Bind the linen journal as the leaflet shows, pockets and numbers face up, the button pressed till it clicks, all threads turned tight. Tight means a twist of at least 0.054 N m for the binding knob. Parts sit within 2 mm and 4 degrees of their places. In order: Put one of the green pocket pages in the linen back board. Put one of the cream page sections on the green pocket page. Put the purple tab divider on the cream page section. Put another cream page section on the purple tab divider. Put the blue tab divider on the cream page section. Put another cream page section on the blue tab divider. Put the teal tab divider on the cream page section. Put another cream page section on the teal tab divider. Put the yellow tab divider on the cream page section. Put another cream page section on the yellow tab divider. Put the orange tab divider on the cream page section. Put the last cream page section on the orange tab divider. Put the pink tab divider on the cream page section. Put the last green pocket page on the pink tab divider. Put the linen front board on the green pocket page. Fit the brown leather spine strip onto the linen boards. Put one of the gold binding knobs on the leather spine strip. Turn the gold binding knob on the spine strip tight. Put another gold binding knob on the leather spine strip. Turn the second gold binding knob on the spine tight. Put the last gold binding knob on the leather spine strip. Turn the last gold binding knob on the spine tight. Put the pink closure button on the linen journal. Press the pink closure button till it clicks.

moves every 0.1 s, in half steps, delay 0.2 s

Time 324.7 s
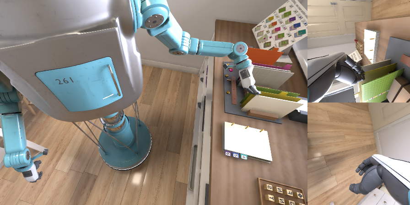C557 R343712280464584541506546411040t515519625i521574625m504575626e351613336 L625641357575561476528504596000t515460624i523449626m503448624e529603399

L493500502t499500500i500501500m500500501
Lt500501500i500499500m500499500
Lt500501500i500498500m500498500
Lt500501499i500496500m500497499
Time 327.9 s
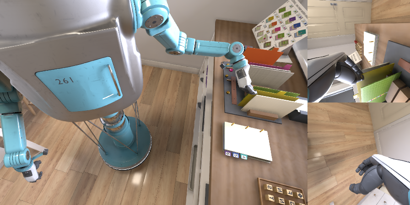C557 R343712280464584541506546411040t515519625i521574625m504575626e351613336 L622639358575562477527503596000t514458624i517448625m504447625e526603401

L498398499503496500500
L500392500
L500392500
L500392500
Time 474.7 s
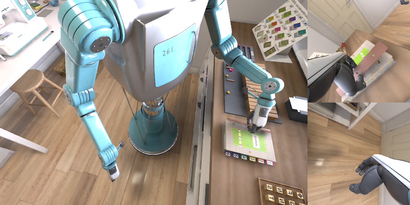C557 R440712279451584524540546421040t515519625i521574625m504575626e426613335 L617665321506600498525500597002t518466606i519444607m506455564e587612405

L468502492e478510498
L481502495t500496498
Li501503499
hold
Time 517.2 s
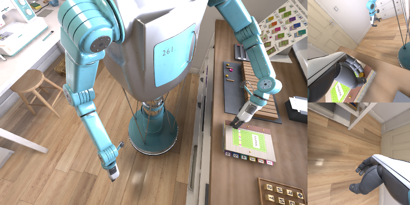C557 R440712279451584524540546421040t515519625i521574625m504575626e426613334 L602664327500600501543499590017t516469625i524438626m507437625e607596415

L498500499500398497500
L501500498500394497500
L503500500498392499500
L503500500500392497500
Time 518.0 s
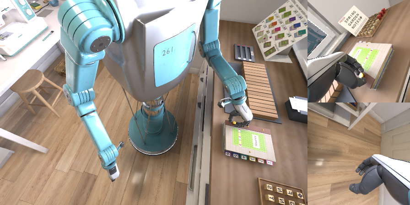C557 R440712279451584524540546421040t515519625i521574625m504575626e426613335 L601664326498600500417499556018t516470625i524437626m507437625e573619415

L499502502501498498500
hold
hold
L500500500500496500500t499499500i500502500m500501500
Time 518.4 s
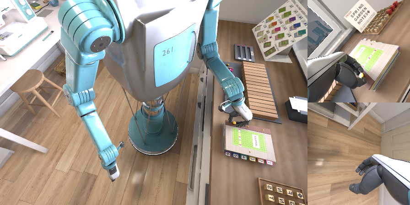C557 R440712280451584524540546421040t515519625i521574625m504575626e426613335 L601664326500600500413500549018t516470624i523437626m507437625e570620412

L500500500500494500500t499495500i500505500m500505500
Li500506500
L500500500500508500500t500495500i500506500m500501500
L500500500500546500500t500497499i500502499m499502499
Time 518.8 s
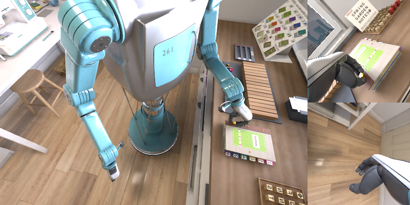C557 R440712279451584524540546421040t515519625i521574625m504575626e426613335 L601664326500600500412500547014t515467625i523439626m507439626e569620411

L500502500502584501500t501493498i500502499m499504498
L502502501500602500500t501490496i499504498m499506497e608452554
L502500501499608502500t501489496
L500500500500606503500i499505498m500506498
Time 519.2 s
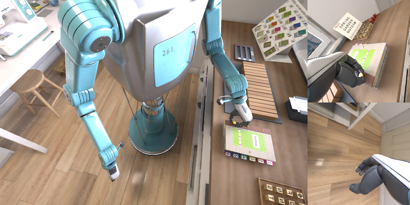C557 R440712280451584524540546421040t515519625i521574625m504575626e426613334 L601664326500600501439500579011t515466625i524441626m506440625e577617417

L502500501500602503500
L502500501499598502500
L503500500499594502500
L503498500500596503500
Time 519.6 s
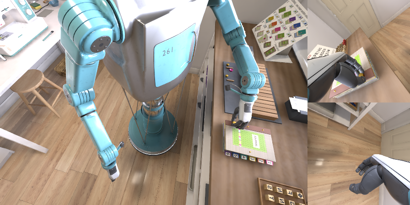C557 R440712279451584524540546421040t515519625i521574625m504575626e426613334 L601664327501600501521499598010t516466624i524442625m506440625e604600419

L503498500500602503500
L501498498499606502500
L501498498500608500500
L500498497500608500500t499490498
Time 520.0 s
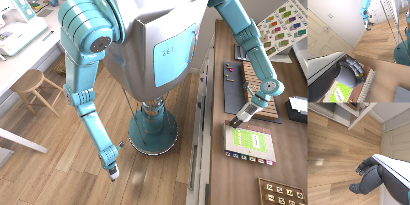C557 R440712279451584524540546421040t515519625i521574625m504575626e426613335 L602664327500600500576500565010t516465624i524441625m506440625e608596408

L500498497501608498500
L500498497503608500500
L500500497503608500500
L500498497501582498500t499495498i500502499m500503499
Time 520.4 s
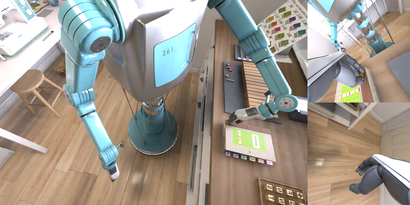C557 R440712280451584524540546421040t515519625i521574625m504575626e426613335 L602664326500600499598500481010t516466625i524442625m506440625e602590378

L498498499501542498500t500501500i500499500m500500499
L498500499501488498500m500499500e508496506
L498500499501434498500t500502500i500498500m500498500
L500500500500402500500t500502500i500498500m500498500
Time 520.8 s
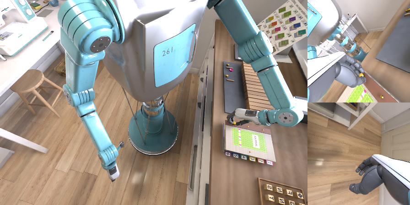C557 R440712279451584524540546421040t515519625i521574625m504575626e426613335 L602664326500600499585500448012t516467625i524440625m506440625e597587368

L500500503500394500500t500502500i500498500m500497500
L500500503500392500500m500499500e536526620
L500500503499392502500t500501500
L500500503499394502500t499501500
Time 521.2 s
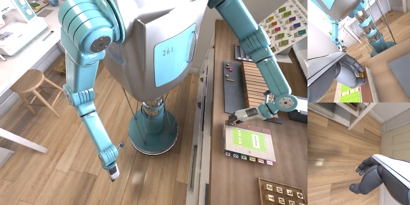C557 R440712279451584524540546421040t515519625i521574625m504575626e426613335 L602664326501600500597499525017t516469625i524438625m506437625e607592392

L500500503500396500500
L497500500499398502500t499500500e490518588
L496500499497398500500e458544577
L498500499498398499500e429564561
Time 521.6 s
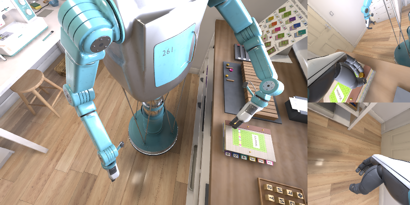C557 R440712279451584524540546421040t515519625i521574625m504575626e426613334 L602664327501600502559498581018t515470625i524437625m506437625e609594408

L498500499498398499500i500499500
L501500498498396499500
L503500500500394497500e390570495
L503500500500390497500
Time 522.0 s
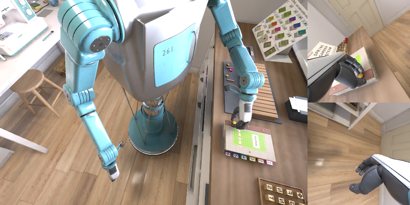C557 R439712279451584524540546421040t515519625i521574625m504575626e426613334 L601664326499600501488499599018t515470625i524437625m506437625e597605421

L503500500501390496500
L502500501501406496500t500494500i500504500m500505500e417530443
L500500503503442497500t500493500i500505500
L502500501501476498500i499505500m500503500
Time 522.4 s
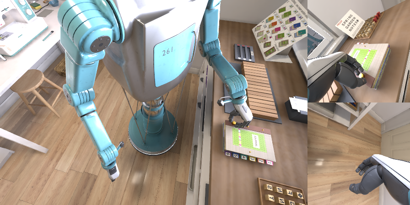C557 R440712279451584524540546421040t515519625i521574625m504575626e426613335 L601664326499600500421499562018t515470625i524437625m506437625e573618416

Lt500499499i499505500m500499499
L500502500501516498500t500494498i499501499m500503498
L500502500501560498500t501490497i499502499m500505498
L502502501500594500500t501489497i499503498e593466560
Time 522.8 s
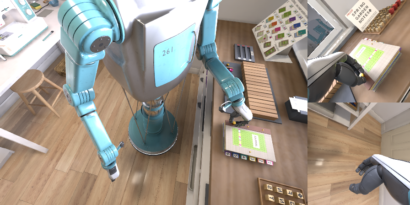C557 R440712279451584524540546421040t515519625i521574625m504575626e426613335 L601664326499600500412500548012t515467625i524441626m506439626e568620411

L502500501500606500500t501489497m500505499
L502500501500606500500t500488496i500504498m500506498
L502500501500604503500t500487496i499505499
L502500501500602503500
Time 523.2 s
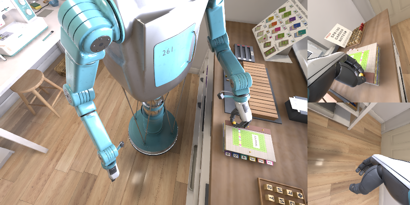C557 R440712280451584524540546421040t515519625i521574625m504575626e426613335 L601664326501600501462500592010t516466625i524441625m506440626e584614420

L503500500499596502500i499504499
L503500500499594502500
L503500500500598503500
L501500498500604503500
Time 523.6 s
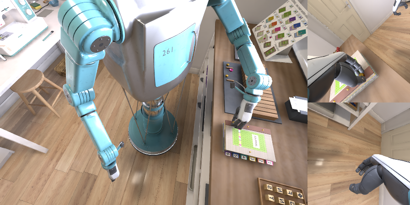C557 R440712279451584524540546421040t515519625i521574625m504575626e426613334 L601664327501600500542499591010t516465625i524441625m506440626e605598416

L501500498499608502500
L500500497500608500500
L500500497501608498500
L500500497503608500500t499488496m500507497
